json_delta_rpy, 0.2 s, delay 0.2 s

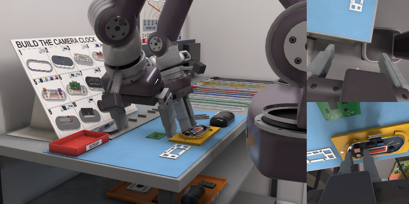R 341 -234 825, -34 3 -94, -11 -99 0, 23. L 336 77 900, -5 -50 -87, -99 11 -1, 94. Base. Camera 71 734 1089, 35 -92 -20, -93 -35 0

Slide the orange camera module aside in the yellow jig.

{"right": {"position": {"x": -3.5, "y": 0.3, "z": -2.7}, "grip": 0.16}}
